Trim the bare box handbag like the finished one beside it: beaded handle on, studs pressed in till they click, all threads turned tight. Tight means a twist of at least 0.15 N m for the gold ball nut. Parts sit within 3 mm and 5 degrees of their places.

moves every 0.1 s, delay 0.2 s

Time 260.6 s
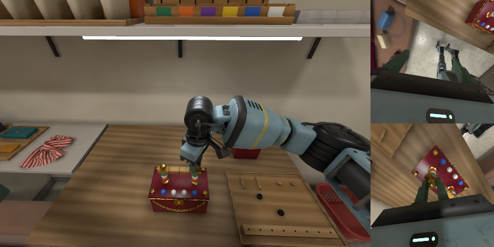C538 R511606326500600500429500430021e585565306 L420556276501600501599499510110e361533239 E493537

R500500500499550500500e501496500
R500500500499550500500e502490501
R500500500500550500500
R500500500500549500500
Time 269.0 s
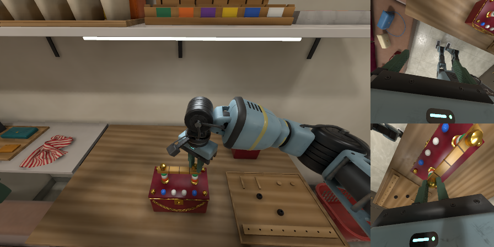C537 R511607326499600500439499579021e585567306 L420556276501600501599499510110e360533239 E493537

R500500500500531500500
hold
hold
hold
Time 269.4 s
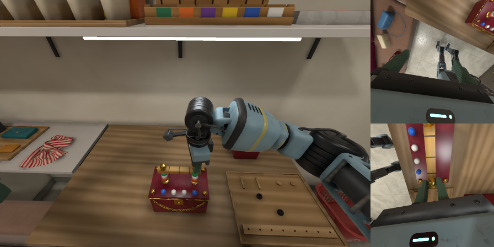C538 R511607326499600501491499600021e585568305 L420556276501600501599499510110e360533239 E493537

R500500500500500500510
R500500500500500500509
hold
hold
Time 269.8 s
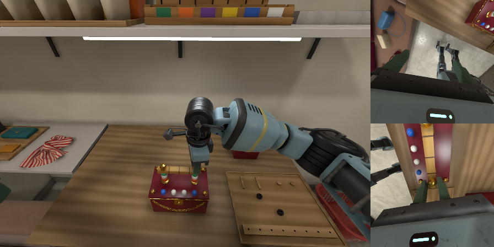C538 R511607326499600501491499600030e585568305 L420556276501600501599499510110e360533239 E493537

R500499500500488500500
R500499500500466500500
R500500500500451500500
R500501500500447500500
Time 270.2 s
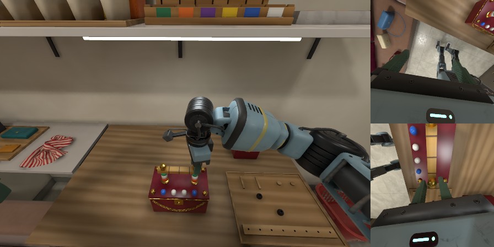C538 R511606326499600500468499595030e585568306 L420556276501600501599499510110e360533239 E493537

R500500500500446500500
R500500500500446500500
R500500500500446500500
R500500500500446500500
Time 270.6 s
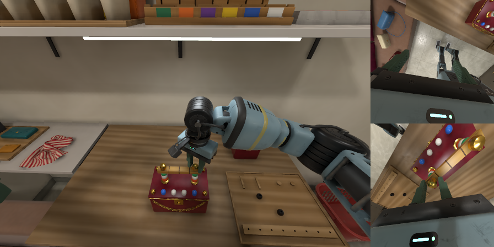C538 R511607326500600500409500541030e585566306 L420556276501600501599499510110e360533239 E493537

R500500500500446501500
R500500500500447501500e502493501
R500500500501447500500
R500500500501446500500
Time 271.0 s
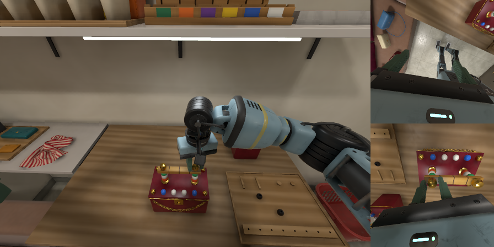C538 R511607326499600500408499461030e585563306 L420556276501600501599499510110e360533239 E493537

R500500500500446500500
R500500500500446500500
R500500500500446500500
R500500500500446500500
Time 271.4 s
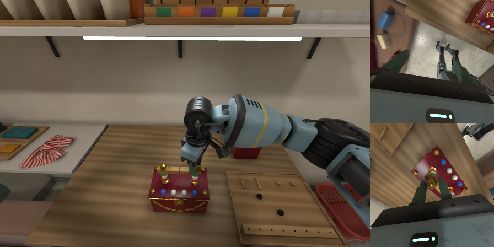C538 R511606326500600500466500406030e585561306 L420556276501600501599499510110e360533239 E493537

R500500500500447500500
R500500500500447501500
R500500500500446501500
R501500500500446500500
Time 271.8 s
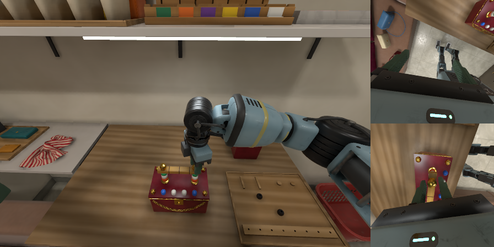C538 R511606326500600501545501411030e586560306 L420556276501600501599499510110e360533239 E493537

R500500500500446500500
R500500500500446500500
R500500500500447500500
R500500500500447500500
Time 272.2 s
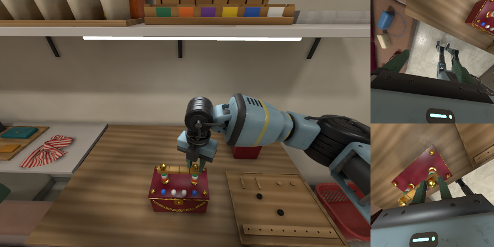C538 R511606326499600500596501473030e586559306 L420556276501600501599499510110e360533239 E493537

R500500500500446500500
R500500500500446500500
R500500500500446500500
R500500500500446501500
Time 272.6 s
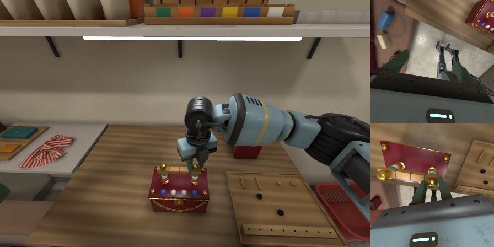C538 R511606326500600500585500552030e586558307 L420556276501600501599499510110e360533239 E493537

R500500500500459501500
R500500500501480500500
hold
hold
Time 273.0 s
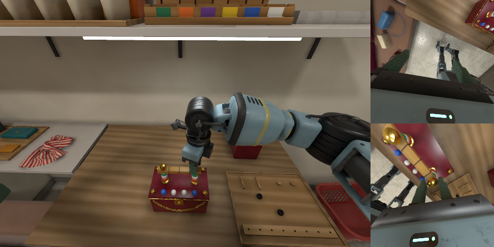C538 R511606326499600500542500591030e586558307 L420556276501600501599499510110e360533239 E493537

hold
R500500500500501500470
hold
hold
R500500500
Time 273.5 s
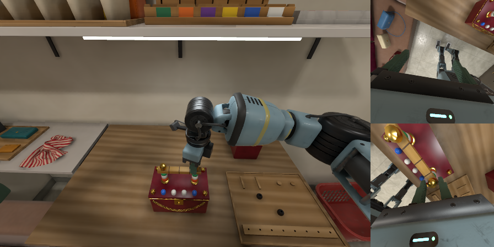C538 R511606326499600501543500590023e586558307 L420556276501600501599499510110e360533239 E493537

R500500500500504500500
R500501500499511500500
R500502500499524500500e500498500
R500502500500540500500
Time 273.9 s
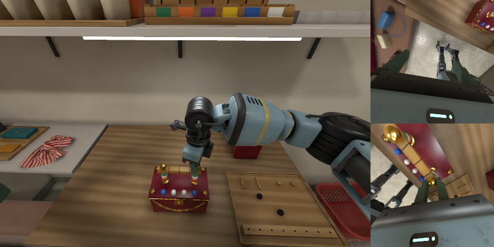C538 R511606326499600501547500588022e586558307 L420556276501600501599499510110e360533239 E493537

R500502500499550500500
R500502500499552500500
R500502500500553500500
R500502500500553500500
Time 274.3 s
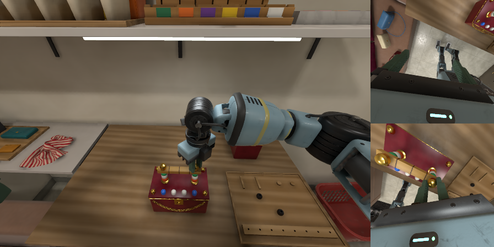C537 R511607326499600501589500545022e586558307 L420556276501600501599499510110e360533239 E493537

R500501500499553500500
R500501500499553500500
R500501500500553500500
R501501500500553500500
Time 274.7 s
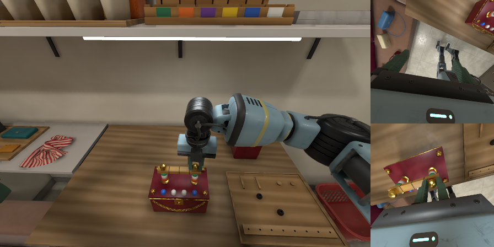C537 R511607326500600501594501467022e586559307 L420556276501600501599499510110e360533239 E493537

R501501500500552500500
R501501500500552500500e500500500
R501501500499553500500
R501501500499553500500
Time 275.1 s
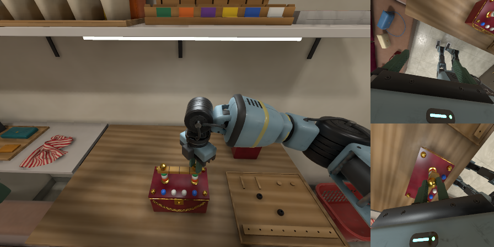C538 R511607326500600501542501409022e586560306 L420556276501600501599499510110e361533239 E493537

R501501500499552500500
R501501500499552500500
R501501500499553500500
R501501500499553500500
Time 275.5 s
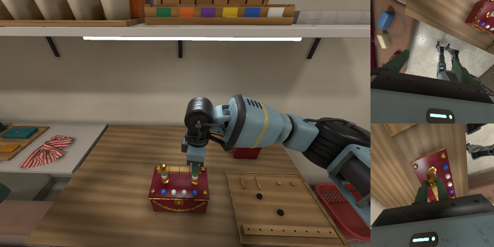C537 R511607326499600501463500407022e586562306 L420556276501600501599499510110e361533239 E493537

R500501499499552500500
R500501499499552500500
R500501499499553500500
R500501499499553500500
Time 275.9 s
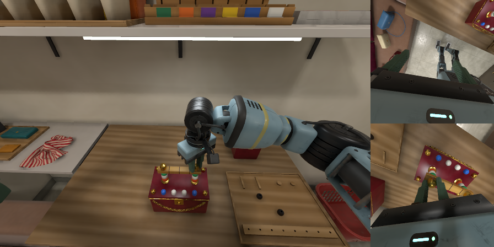C538 R511607326500600501408500462022e585564306 L420556276501600501599499510110e360533239 E493537

R500501499499552500500e500502500
R500501499499552500500
R500501499499552500500
R500501499499553500500
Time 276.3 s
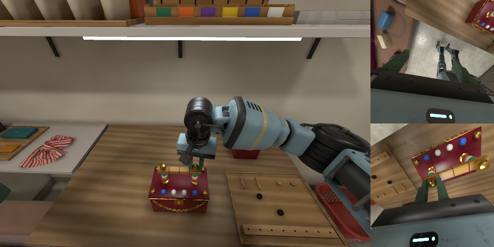C538 R511607326500600501408500540022e585565306 L420556276501600501599499510110e360533239 E493537

R500501499499553500500
R500501500500552500500
R499501500500540500500
R499501500500519500500
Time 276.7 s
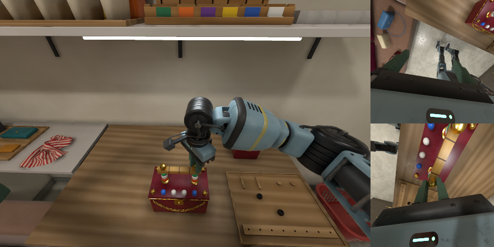C538 R511607326500600501465499594022e585567305 L420556276501600501599499510110e360533239 E493537

R500501500500505501500
hold
hold
R499500500500500500510
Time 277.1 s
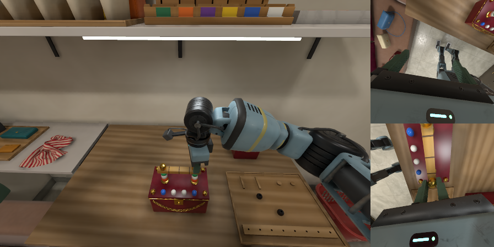C538 R511607326499600501492499600022e585568305 L420556276501600501599499510110e360533239 E493537

R499500500500500500508
R499500500500499500500
hold
R500499500500487500500
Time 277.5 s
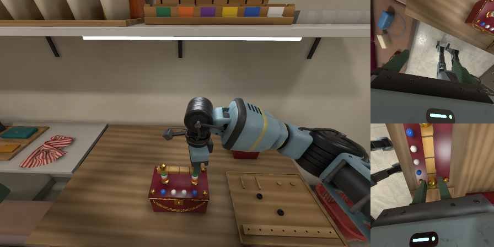C538 R511607326499600501492499600030e584568305 L420556276501600501599499510110e360533239 E493537

R501499500500466500500
R501500500500451500500
R500500500500447500500
R499500500500447500500
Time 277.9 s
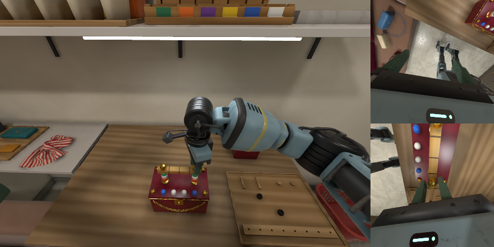C538 R511606326500600500458500591030e585567306 L420556276501600501599499510110e360533239 E493537

R500500500500446500500
R500500500500446500500
R500500500500446501500
R500500500500446501500
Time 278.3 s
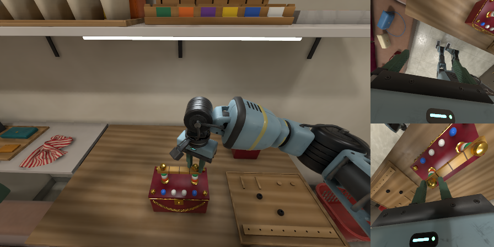C538 R511606326500600500405500532030e585565306 L420556276501600501599499510110e360533239 E493537

R500500500500446500500
R500500500500447500500
R500500500500447500500
R501500500500446500500
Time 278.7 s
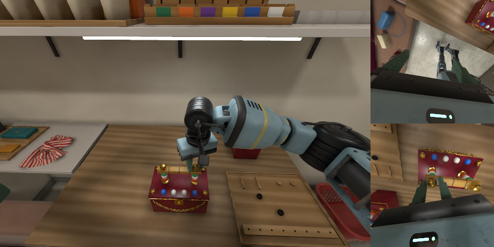C538 R511606326500600500412500452030e585563306 L420556276501600501599499510110e360533239 E493537

R500500500500446501500
R500501500500446501500
R500500500501446500500e501493501
R500500500501446500500
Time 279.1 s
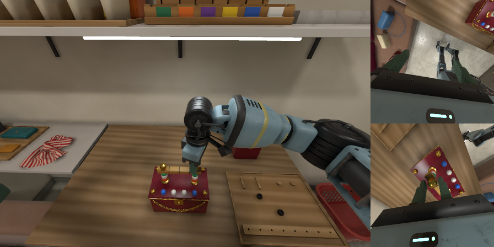C538 R511606326499600500476500403030e586562306 L420556276501600501599499510110e360533239 E493537

R500500500500447500500
R500500500500447500500
R500500501500446500500
R500500500500446500500
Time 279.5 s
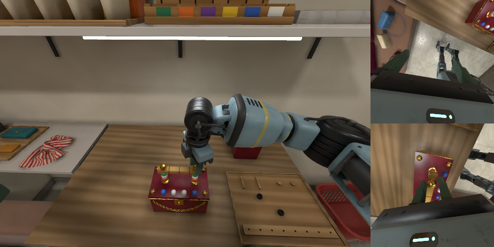C538 R511606326500600501554501416030e586560306 L420556276501600501599499510110e360533239 E493537

R500500500500446500500
R500500500500446500500
R500500500500447500500
R500500500500447500500
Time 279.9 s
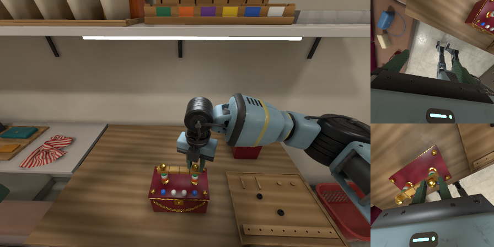C538 R511606326500600501599501483030e586559306 L420556276501600501599499510110e360533239 E493537

R500500500500446500500
R500500500500446500500
R500500500500446500500
R500500500500459500500
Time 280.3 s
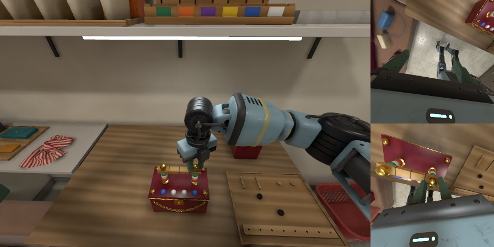C538 R511606326499600501579500561030e586558307 L420556276501600501599499510110e360533239 E493537

R500500500500481500500
R500500500500495500500
hold
hold
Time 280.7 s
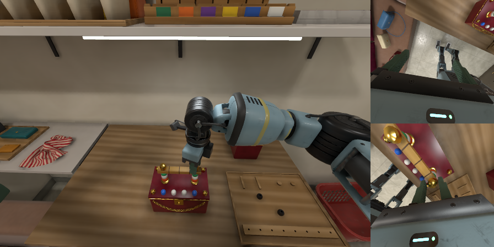C538 R511606326499600500542500591030e586558307 L420556276501600501599499510110e360533239 E493537

R500500500500500500470
hold
R500500500
hold
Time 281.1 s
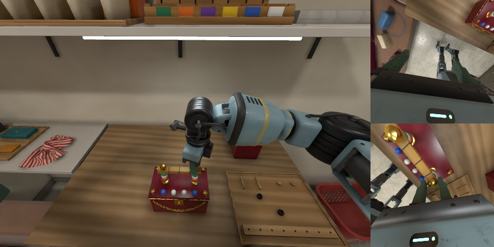C538 R511606326499600500542500591022e586557307 L420556276501600501599499510110e360533239 E493537

R500500500500505500500
R500501500500512500500
R500502500500524500500
R500502500500540500500e501499500
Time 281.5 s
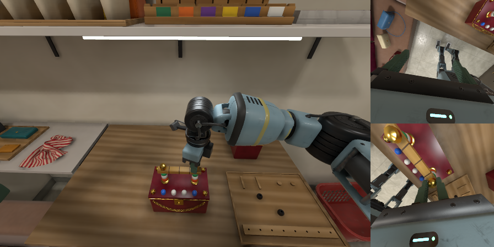C538 R511606326499600500547500588021e586558307 L420556276501600501599499510110e360533239 E493537

R500502500500550500500
R500502500500552500500
R500502500500553500500
R500502500500553500500
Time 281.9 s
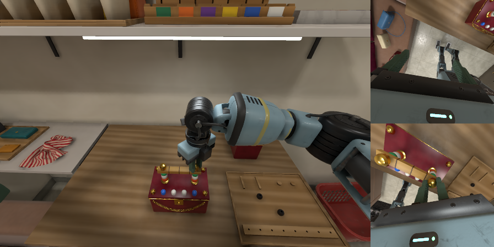C537 R511606326499600501589500545021e586558307 L420556276501600501599499510110e360533239 E493537

R500502500499553500500
R500502500499553500500
R500502500500553500500
R500502500500552500500
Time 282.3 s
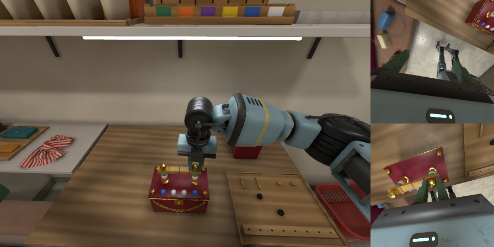C537 R511606326499600501594501466021e586559306 L420556276501600501599499510110e360533239 E493537

R500502500499552500500
R500501500499553500500
R500501500499553500500
R500501500499553500500e499500500
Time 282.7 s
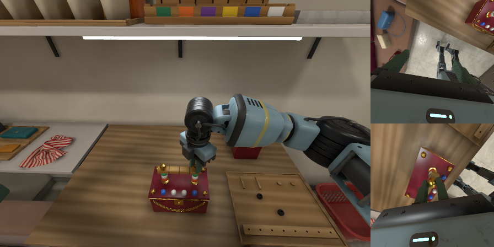C537 R511606326499600501542501409021e586561306 L420556276501600501599499510110e360533239 E493537

R500501500499553500500
R500501500499552500500
R500501500499552500500
R500501500499553500500
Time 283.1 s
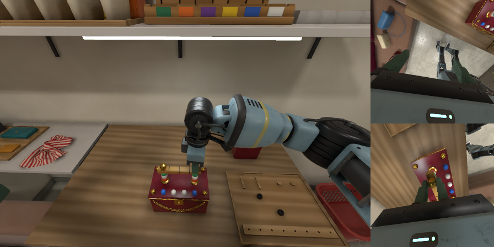C537 R511607326499600501463501407021e586562306 L420556276501600501599499510110e360533239 E493537

R500501500499553500500
R500501500499552500500
R500501500499552500500
R500501500500553500500
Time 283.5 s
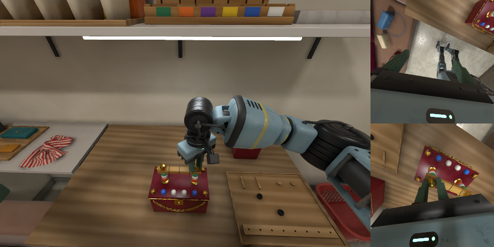C537 R511607326500600501408500462021e585563306 L420556276501600501599499510110e361533239 E493537

R500501500500553500500
R500501500500552500500
R500501500500552500500
R500501500499552500500
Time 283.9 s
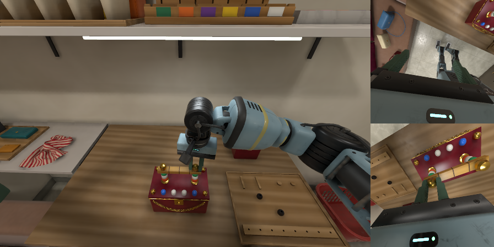C537 R511607326500600500408499540021e585566306 L420556276501600501599499510110e361533239 E493537

R500501500499552500500
R500501500500553500500e499503499
R500501500500541500500
R500501500500519500500
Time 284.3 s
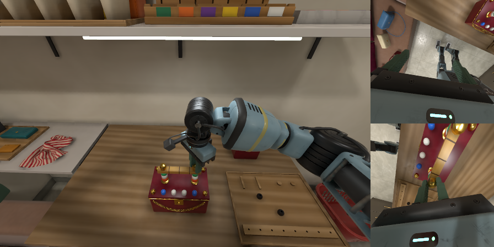C537 R511607326499600500465499594021e585568305 L420556276501600501599499510110e360533239 E493537

hold
hold
R500500500500500500510
R500499500500496500509
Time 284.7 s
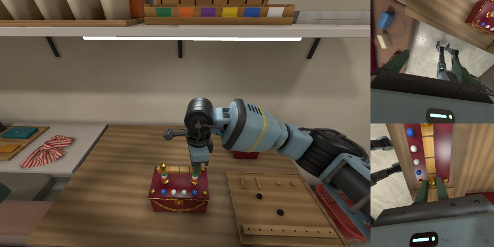C537 R511607326499600501491499600021e585568305 L420556276501600501599499510110e360533239 E493537

R500499500500478500500
R500499500500458500500
R500500500500450500500
R500500500500449500500
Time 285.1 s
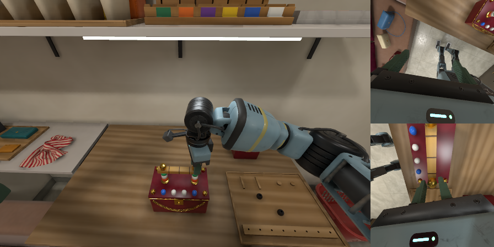C538 R511607326499600500469499595030e585567306 L420556276501600501599499510110e360533239 E493537

R500500500500449500500
R500500500500449500500
R500500500500449500500
R500500500500449501500
